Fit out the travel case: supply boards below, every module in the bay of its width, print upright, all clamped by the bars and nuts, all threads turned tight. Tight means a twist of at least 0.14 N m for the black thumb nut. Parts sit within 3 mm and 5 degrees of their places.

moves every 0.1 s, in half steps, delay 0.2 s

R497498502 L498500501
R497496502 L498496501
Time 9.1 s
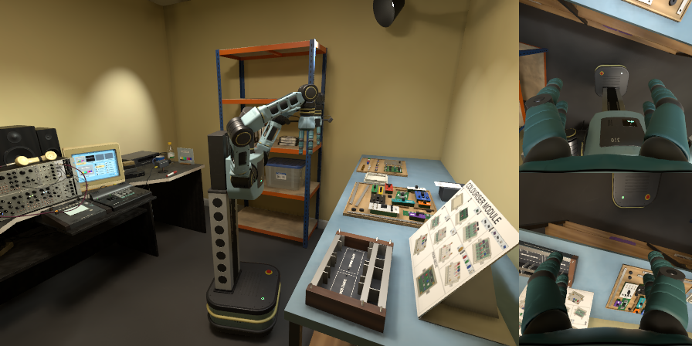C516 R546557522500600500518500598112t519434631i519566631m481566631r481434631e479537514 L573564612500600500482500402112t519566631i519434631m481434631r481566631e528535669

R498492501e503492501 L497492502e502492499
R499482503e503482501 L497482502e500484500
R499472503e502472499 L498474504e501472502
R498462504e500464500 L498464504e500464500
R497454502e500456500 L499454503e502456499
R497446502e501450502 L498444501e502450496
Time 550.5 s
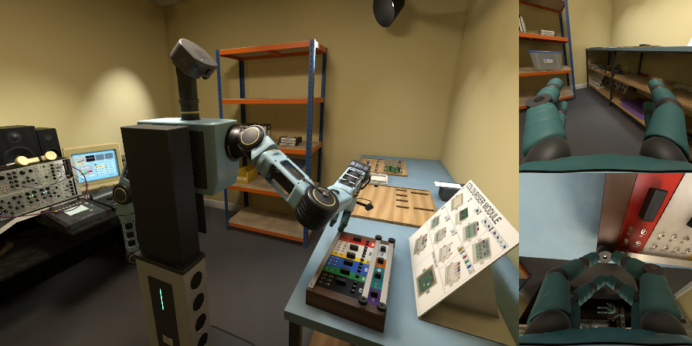C516 R570621477475597508469500405015t518484630i519515631m481507628r481494628e536574413 L400670543586490551551496414112t519566631i519434631m481434631r481566631e357600517

R500484485500366500500e545450510
R504486484500354500500t500499500e543446511
R508490483500352500500i500502500m500505501r500494501e536448508
R511494487500350500500m500507502r500492502e527456507
R514498490500350500500t500499500m500508502r500492502e520464503
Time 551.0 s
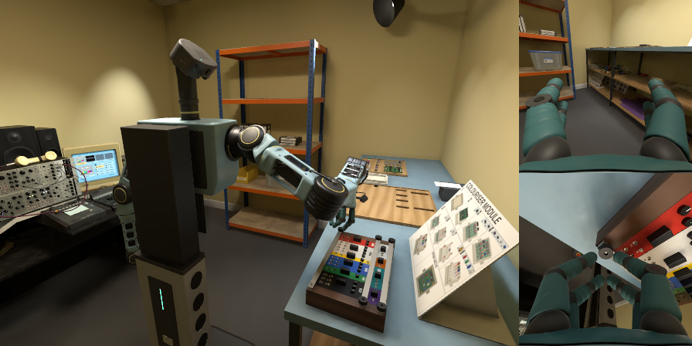C516 R570619474478597488549500413021t518481630i519518631m481510628r481491628e544565415 L400670543586490551551496414112t519566631i519434631m481434631r481566631e358600517

R514498492500350500500m500506502r500494502e510470497
R515498496500352500500m500504502e502478493
R516498499500352500500e487498485
R516498504500352500500t500500501m500502501r500498501e473520479
R515498508499352498500m500501500e459536474
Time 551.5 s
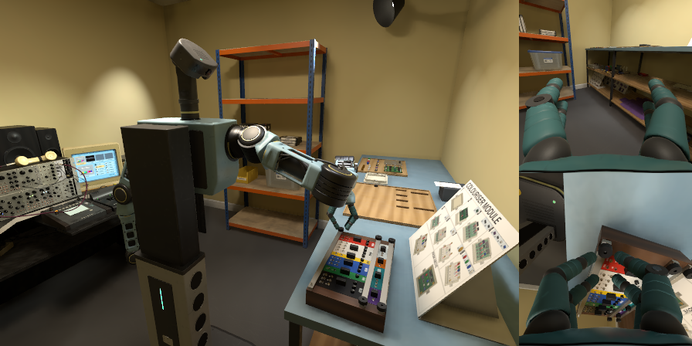C516 R574618472501597475600500504023t518481631i519520632m481518631r481482630e546559414 L400670543586490551551496414112t519566631i519434631m481434631r481566631e357600517

R512498511499352498500e448546471
R510500514499350498500e442546471
R506500515498350499500e436550473
R503500516498350499500e431552478
R499500517499350498500e433550486
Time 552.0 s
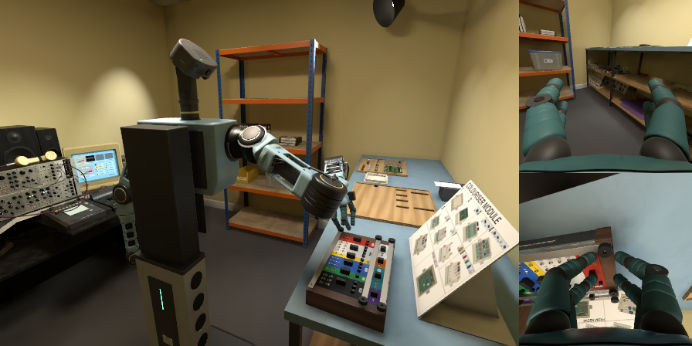C516 R577618474523597490542499591023t518481631i519520632m481519631r481480631e535568408 L400670543586490551551496414112t519566631i519434631m481434631r481566631e357600517

R495500518500350500500e441544492
R492504517500350500500e459524489
R490508515499352498500e474518497
R486512510499352498500e492500494
R486512508501360498500e501504504
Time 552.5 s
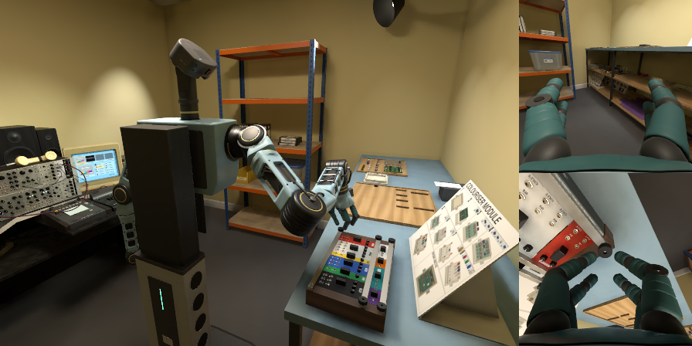C516 R576619479518597518430500571023t518481631i519520632m481519631r481480631e525575406 L399670543586490551551496414112t519566631i519434631m481434631r481566631e357600517

R487508506502400499500e504506507
R493504504502446499500e502510508
R496500501
hold
hold
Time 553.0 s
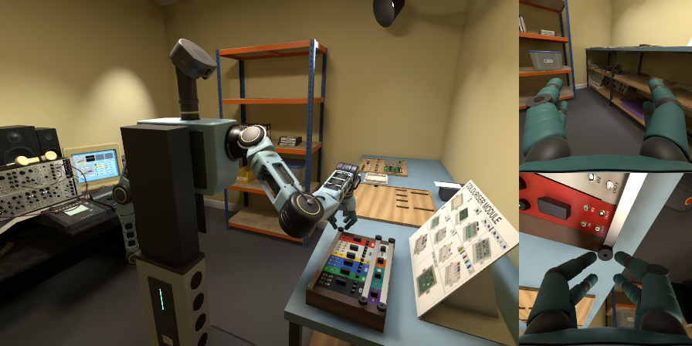C516 R574621480504596526401500514023t518481631i519520632m481519631r481480631e525577407 L400670543586490551551496414112t519566631i519434631m481434631r481566631e357600517

hold
R500502500500506500500t500505500i500494500m500495500r500505500
R500504500500512500500
R502504499500522500500t500502500i500497500m500498500r500503500
R502502499500534500500t500504498i500495497m500496498r500504498
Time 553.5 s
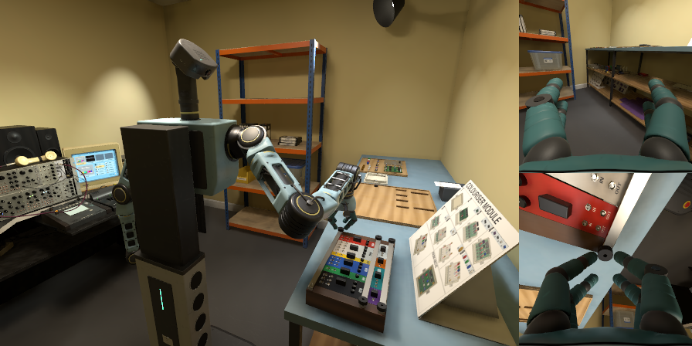C516 R574621480505596526401500517017t518483632i519517632m481516631r481484631e524577407 L399670543586490551551496414112t519566631i519434631m481434631r481566631e357600517

R507502496500566500500t500507496i500490495m500492496r500509496
R509500495500600500500t500510496i500486494m500488495r500512495
R512498490500624500500t500506498i500492497m500495498r500505498
R509498489500634500500i500490497m500498499r500502499
R508498485500638500500t501507497i500489496m500499499r500501499e491546540
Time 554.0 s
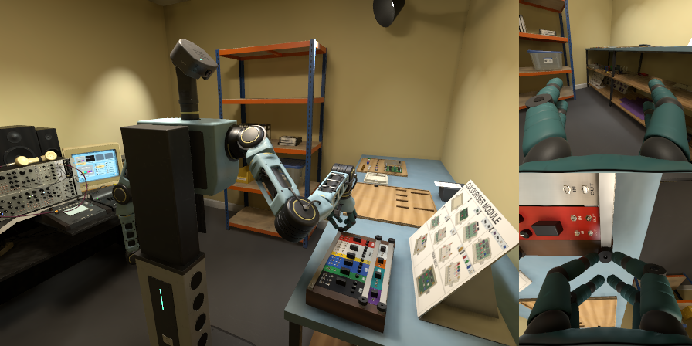C516 R576621479517597520422500563015t518484630i519515630m481507627r481493628e521581408 L400670543586490551551496414112t519566631i519434631m481434631r481566631e357600517

R504498486500638500500t501508497i500487495m500497499r500503499
R502498485500638500500
R497498484500638500500t500509497i500486495m500496499r500504499e513536552
R494498485500638500500i500487495e535508534
R490498486500636500500e554480514
